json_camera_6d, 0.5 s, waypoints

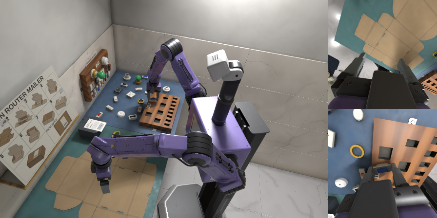R -76 -75 1629, -8 72 69, 99 -1 11, 51. L -237 287 961, -7 72 69, -18 -69 70, 94. Base. Camera 1162, 7 -72 -69
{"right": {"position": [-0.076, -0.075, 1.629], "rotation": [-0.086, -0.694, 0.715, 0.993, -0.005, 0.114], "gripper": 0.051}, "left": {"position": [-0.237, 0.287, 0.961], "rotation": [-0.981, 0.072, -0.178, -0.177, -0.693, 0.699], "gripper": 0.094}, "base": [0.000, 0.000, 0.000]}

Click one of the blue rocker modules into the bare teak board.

{"right": {"position": [0.048, -0.079, 1.646], "rotation": [0.176, -0.675, 0.717, 0.982, 0.174, -0.077], "gripper": 0.041}, "left": {"position": [-0.236, 0.287, 0.961], "rotation": [-0.981, 0.072, -0.178, -0.178, -0.693, 0.699], "gripper": 0.094}, "base": [0.000, 0.000, 0.000]}
